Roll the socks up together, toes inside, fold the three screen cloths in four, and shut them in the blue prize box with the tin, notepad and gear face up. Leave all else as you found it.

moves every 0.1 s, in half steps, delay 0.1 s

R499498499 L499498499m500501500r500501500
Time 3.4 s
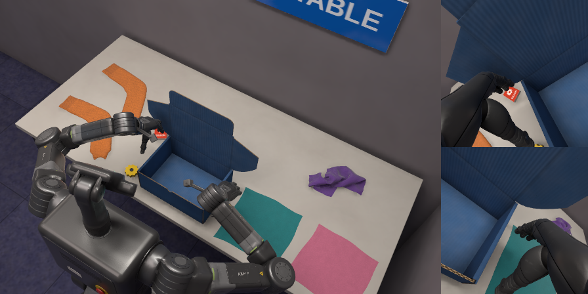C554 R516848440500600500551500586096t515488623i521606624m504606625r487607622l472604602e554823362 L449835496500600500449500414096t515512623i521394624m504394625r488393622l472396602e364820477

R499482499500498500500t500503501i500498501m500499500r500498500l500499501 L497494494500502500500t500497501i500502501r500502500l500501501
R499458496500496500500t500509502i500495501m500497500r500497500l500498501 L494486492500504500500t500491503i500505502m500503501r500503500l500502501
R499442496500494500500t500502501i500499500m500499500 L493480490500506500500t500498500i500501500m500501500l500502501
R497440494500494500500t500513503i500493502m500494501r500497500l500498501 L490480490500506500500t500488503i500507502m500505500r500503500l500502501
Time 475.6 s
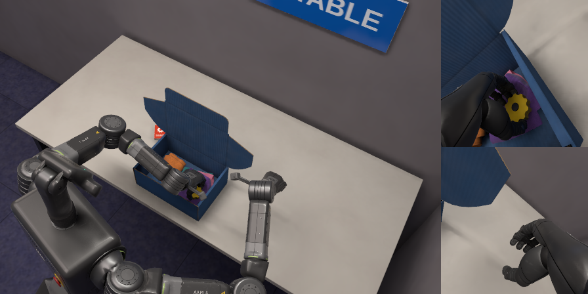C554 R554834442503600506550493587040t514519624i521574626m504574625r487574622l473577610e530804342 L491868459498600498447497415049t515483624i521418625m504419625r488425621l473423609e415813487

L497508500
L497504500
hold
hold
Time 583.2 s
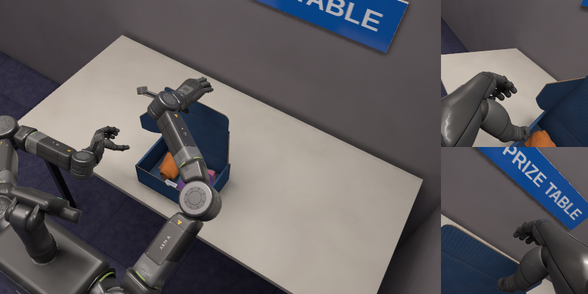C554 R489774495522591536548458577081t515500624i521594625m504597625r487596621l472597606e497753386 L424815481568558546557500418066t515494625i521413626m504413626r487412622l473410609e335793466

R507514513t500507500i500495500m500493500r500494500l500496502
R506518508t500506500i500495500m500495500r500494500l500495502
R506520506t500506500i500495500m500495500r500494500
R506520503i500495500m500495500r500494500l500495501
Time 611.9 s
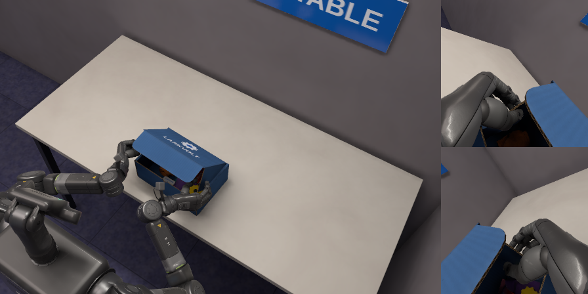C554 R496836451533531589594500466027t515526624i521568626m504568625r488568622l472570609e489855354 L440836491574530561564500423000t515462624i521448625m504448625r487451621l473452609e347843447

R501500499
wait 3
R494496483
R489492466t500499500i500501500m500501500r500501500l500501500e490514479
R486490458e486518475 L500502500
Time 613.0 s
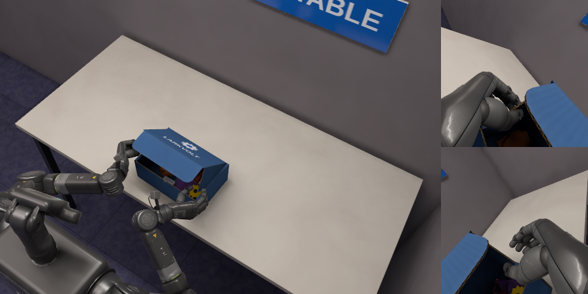C554 R493834440533531589594500466031t515524624i521570626m504570625r487571622l472572609e485859347 L440836491574530561564500423000t515462624i521448625m504448625r487451621l473452609e347843448

R497484475486486489500t500497500r500502500l500503500e521496476
R499482476483482486500t500497500i500503500m500503500r500503500l500503500
R500482477482482484500
R500480480483482486500t500496500i500504500m500504500r500504500l500504500
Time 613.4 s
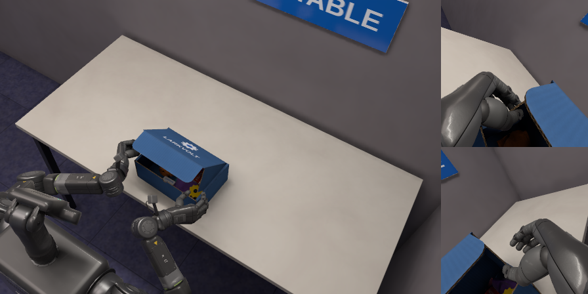C554 R492831435526538589597488477038t515520624i521573626m504574625r487574622l472576609e490858343 L440836491574530561564500423000t515462624i521448625m504448625r487451621l473452609e347843448

R500480480483480486500t500498500i500502500m500502500r500502500l500502500
R500478483483480486500t500495500i500505500m500505500r500505500l500505500 Lt501484494i500508497
R500478486482482484500t500498500i500502500m500502500r500502500l500502500
R500478489483482486500t500494500i500505500m500505500r500505500l500505500
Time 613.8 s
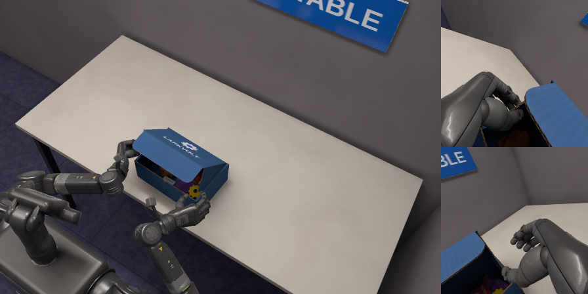C554 R491827431518547586597476492047t515516624i521578626m504578625r487578622l472581609e497854339 L440836491574531561564500423000t516462624i522448625m504448625r487451621l473452609e347843448

R500478492483482486500t500498500i500502500m500502500r500502500l500501500e540472494
R497476497482480484500t500493500i500506500m500506500r500506500l501504500
R494476500480480483500t500498500i500502500m500502500r500502500l500501500
R490474504480480483500t500493500i500506500m500506500r500506500l500507499
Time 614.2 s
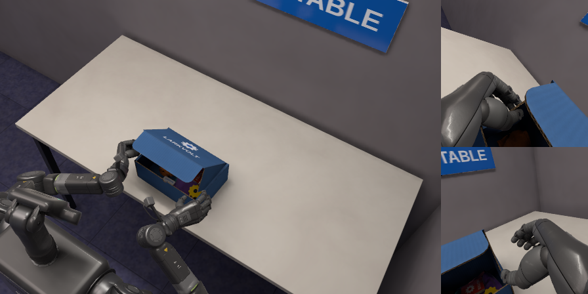C554 R491823430513556582593466509057t515511624i521583626m504583625r487583622l473585610e505848339 L440836491573531561564500423000t516462624i522448625m504448625r487451621l473452609e347843448

R484472507482478484500t500498500i500502500m500502500r500502500l500503500
R480470511482478484500t500493500i500507500m500507500r500507500l500505499
R476472513482480484500t501498500i500502500m500502500r500502500l500501500
R473472516480480483500t501493500i500506500m500506500r500507500l500506498
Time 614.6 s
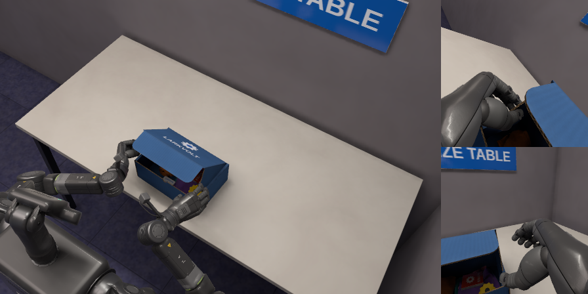C554 R487818432508565575586458528068t515506624i521588626m504588625r487589622l472590609e509843345 L440836491573531561564500423000t516462624i522448625m504448625r487451621l473452609e347843448

R470474518479480484500t500498500i500502500m500502500r500502500l500502500e514466548
R470478518479480484500t500493500i500507500m500507500r500507500l500506498e513464547
R470480518482478484500t500498500i500502500m500502500r500502500l500502499e507466544
R470484518482478484500t500493500i500507500m500507500r500507500l500506497e504472541
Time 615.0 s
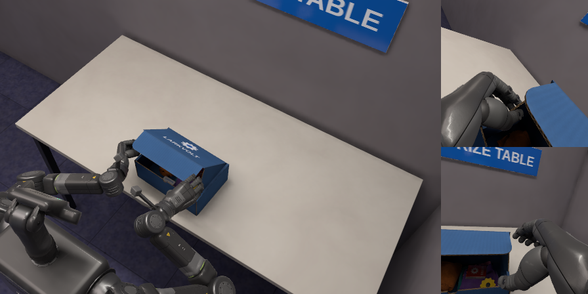C554 R481814435506575566576453546079t515500624i521594626m504594626r487595622l473594607e511836355 L440836491574531560564500423000t516462624i522448625m504448625r487451621l473452609e347843447

R470488521482480484500t500497500i500503500m500503500r500503500l499504498e501472541
R469494523482480484500t500494500i500506500m500506500r500506500l499507497
R469498523482480484500t500497500i500502500r500503500l499506498
R463498525483482486500t500496500i500503500m500504500r500504500l499506497
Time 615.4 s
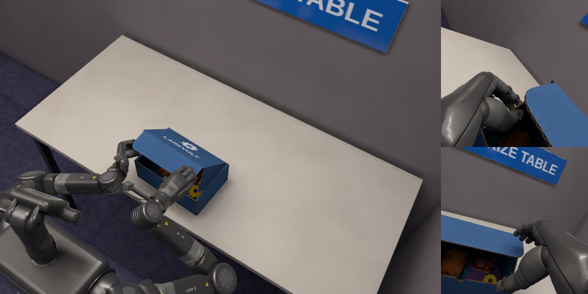C554 R474813439506583556562453562091t515494624i521600626m504600626r487600622l472599605e511831363 L440836491574531560564500423000t516462624i522448625m504448625r487451621l473452609e347843447

R463500528483482486500t500497500i500502500m500503500r500503499
R460502531483482486500i500503499m500503499l500503499
R460502531483482486500t500498499i500502499m501503499r500503500l500502499
R463502528483482486500t500498499i500503499
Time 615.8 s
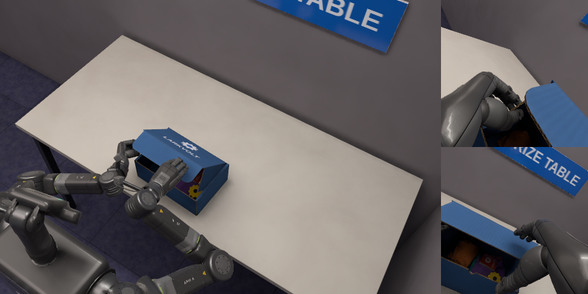C554 R466813445509588547549456575096t515491624i521600626m504603625r487604621l472602603e507826372 L440836491574531560564500423000t516462624i522448625m504448625r487451621l473452609e347843448

R469504525482480487500m500502500l500501499e492472534
R475504520482480487500t500498499i500506498m500502500r500502500l500502499
R480504517484482487500t500498500
R487506510492490492500i500503499
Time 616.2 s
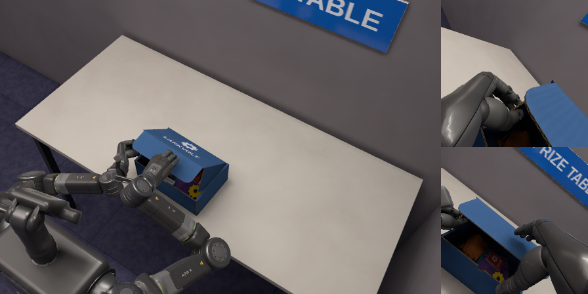C554 R461815450512592536534462586096t515488623i521604625m504606625r487607622l472603603e506821379 L440836491574531560564500423000t516462624i522448625m504448625r487451621l473452609e347843448

R493508504497496497500
R493508501
R494512500 Li498508497m500502499r501503498
R496514501
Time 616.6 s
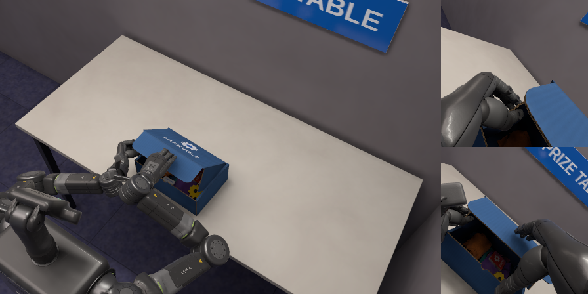C554 R459817451513593535532463587096t515488623i521605624m504606625r487607622l472605602e505822379 L440836491574531560563500423000t516462624i522448625m504448625r487451621l473452609e347843448

R497516500
R497516500
R497516500m500500501
R500512500m500500501
